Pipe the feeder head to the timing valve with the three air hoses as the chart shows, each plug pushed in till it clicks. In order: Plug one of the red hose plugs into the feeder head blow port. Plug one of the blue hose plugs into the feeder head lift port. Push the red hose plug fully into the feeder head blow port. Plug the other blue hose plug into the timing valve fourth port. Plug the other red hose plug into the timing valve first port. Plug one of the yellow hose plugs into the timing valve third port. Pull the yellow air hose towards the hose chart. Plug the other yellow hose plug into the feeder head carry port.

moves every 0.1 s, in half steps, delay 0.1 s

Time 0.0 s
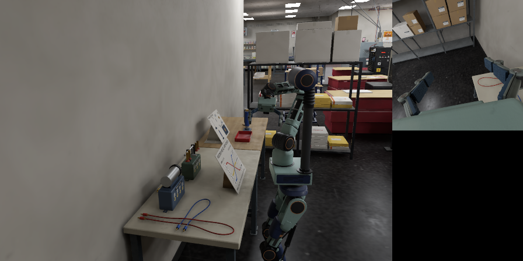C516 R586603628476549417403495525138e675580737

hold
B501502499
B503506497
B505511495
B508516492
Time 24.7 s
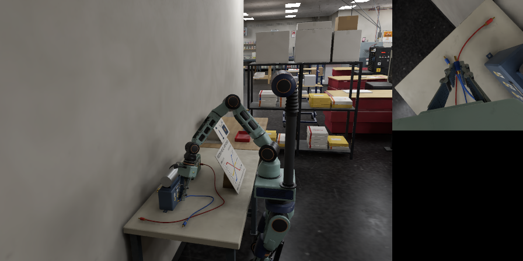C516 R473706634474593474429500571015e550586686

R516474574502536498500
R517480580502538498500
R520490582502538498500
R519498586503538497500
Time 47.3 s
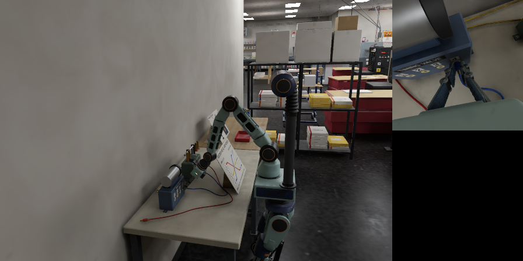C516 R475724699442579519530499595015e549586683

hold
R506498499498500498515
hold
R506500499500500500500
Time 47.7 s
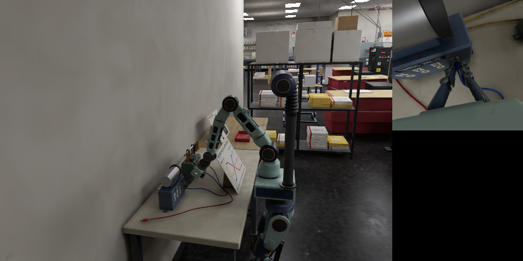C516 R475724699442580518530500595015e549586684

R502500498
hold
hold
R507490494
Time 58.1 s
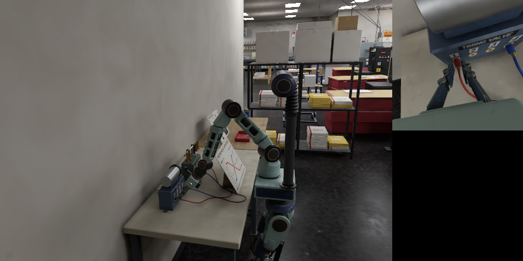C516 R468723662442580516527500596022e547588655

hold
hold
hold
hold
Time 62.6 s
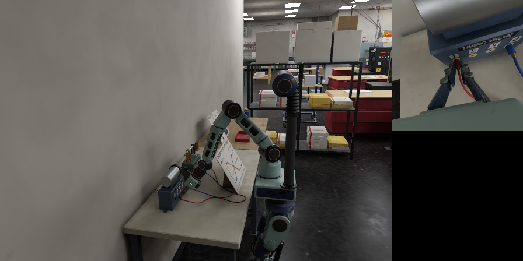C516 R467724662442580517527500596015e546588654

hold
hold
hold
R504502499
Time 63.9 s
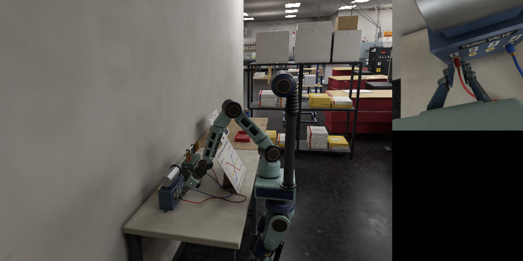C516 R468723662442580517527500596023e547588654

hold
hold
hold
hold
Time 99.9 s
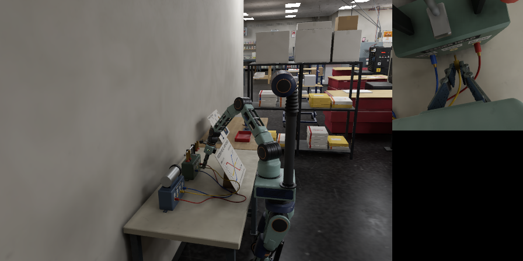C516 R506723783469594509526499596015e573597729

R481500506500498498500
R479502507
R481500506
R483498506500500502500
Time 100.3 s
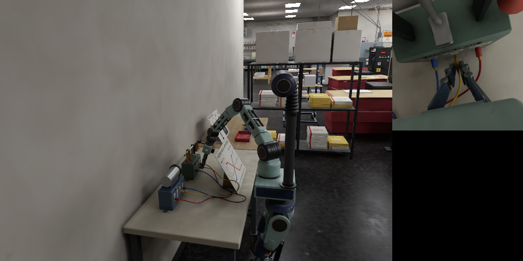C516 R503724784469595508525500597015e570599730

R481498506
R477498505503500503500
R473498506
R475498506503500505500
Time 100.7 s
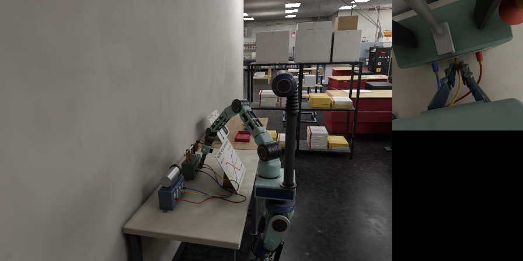C516 R500724785469595509526500597015e568600730

R473498508
R471498508
R469498509503500505500
R477498505503500505500
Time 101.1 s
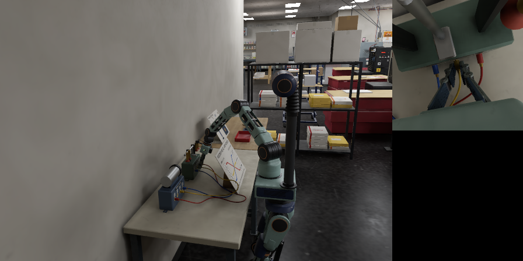C516 R498724785469595509526499597015e567601730

hold
hold
R490498502500500502500
R502498500498500500500
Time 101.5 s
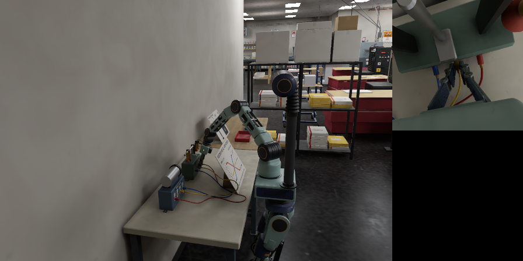C516 R498724785469595509526499597014e567602730

R506498499498500498500
hold
R504498499500500500500
hold
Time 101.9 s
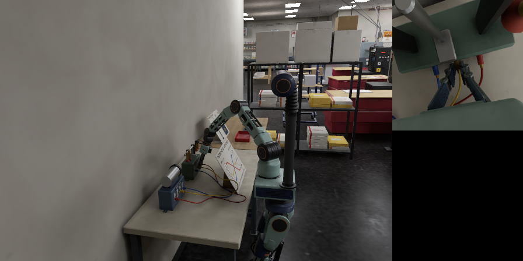C516 R498724785469595508526500597014e567601730

hold
R506498499500500500515
hold
hold
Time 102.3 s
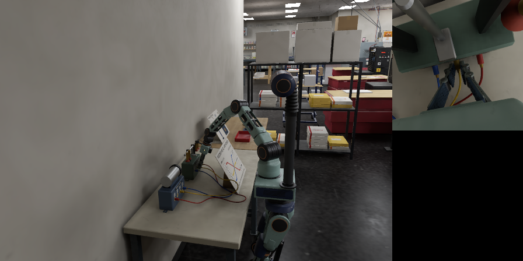C516 R499724785469595508526500597021e568601730

hold
R500498498500500498500
R507472496499500494500
R514442497498500490500
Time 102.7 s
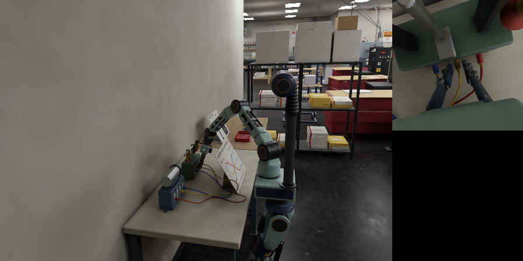C516 R499723785470595508526500597030e568601730

R518414496495500489500
R517400494495502489500
R515392495498502492500
R509394494500500498539
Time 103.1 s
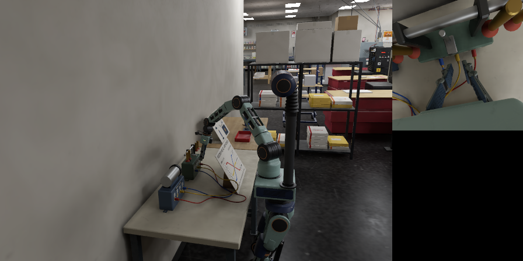C516 R503703784477597506527500596030e569593723

R508394492501498506500
R510392490504500518500
R513394485506500527500
R515404484507500531500
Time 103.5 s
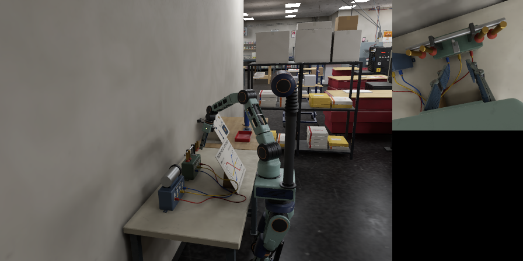C516 R505679782469595509527500596058e577583713

R514420487507500531500
R510438490506498527500
R505466495503498514500
R502490498501500504500
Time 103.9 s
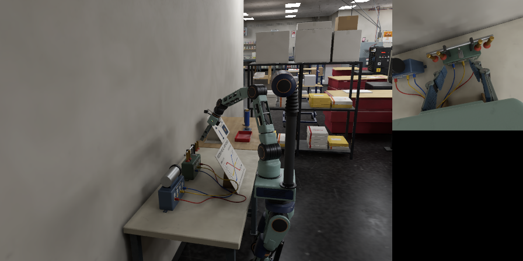C516 R508663779450585514526500597069e590574702

hold
hold
R500500502
hold
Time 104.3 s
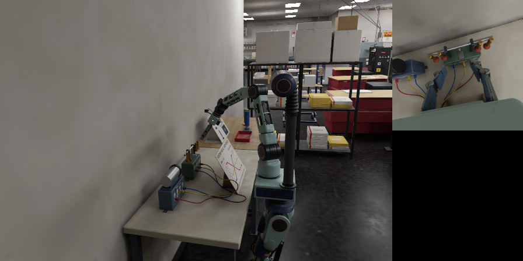C516 R508663779449585514526500597069e591573701

hold
hold
hold
hold
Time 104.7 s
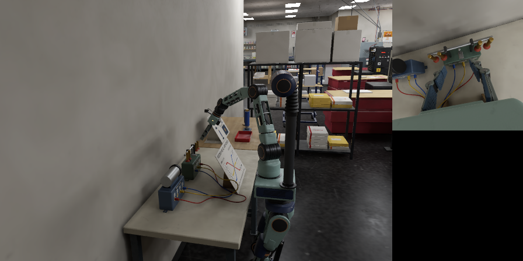C516 R508663779449585514526500597069e591573701

hold
hold
hold
hold
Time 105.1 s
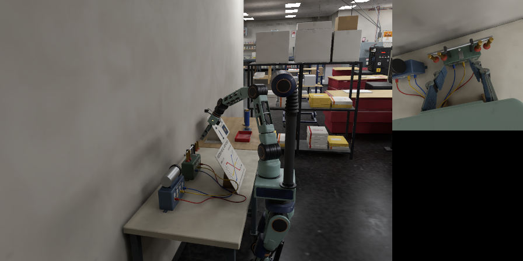C516 R508663779449585514526500597069e591573701

done
